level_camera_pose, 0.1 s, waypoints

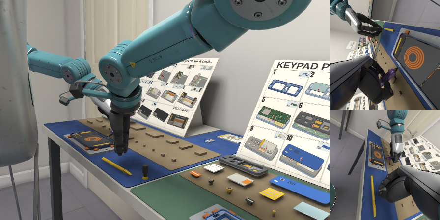R -95 206 581, 0 100 0, -6 0 100, 1, tips 16 39 124, 25 55 125, 6 55 125. L -127 214 797, 42 82 38, -68 0 73, 8, tips 18 -30 107, 18 -62 108, 6 -45 63. Base. Camera 252, 1 19 98, 100 -4 0
R476551395500600500494500600001t500500500i500500500m500500500 L468553449542582538432500573008t500500500i500500500m500500500 B500500500

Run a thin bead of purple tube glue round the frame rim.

R476551395500600500494500600000t500505499i499497499m500496498 L467553450541583538432500573000t500494498i502508496
